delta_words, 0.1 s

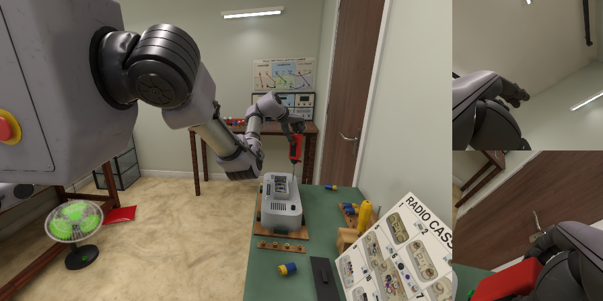R 282 307 913, 35 93 -8, 64 -18 75, 36, tips 14 20 124, 23 71 125, 5 72 125, -12 43 56, -28 40 51. L -544 209 722, 28 16 95, 2 98 -18, 96, tips 15 12 123, 26 -105 124, 5 -106 125, -16 -106 122, -40 -102 103. Base. Camera 590, -1 35 94, 100 4 0

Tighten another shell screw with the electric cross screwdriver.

R left 1 down 7 near 1 tipaway 0 close 15t508545481i499478493m500477490r500500500l500500500 L left 1 tipaway 0i500500500m500500500 B500500500
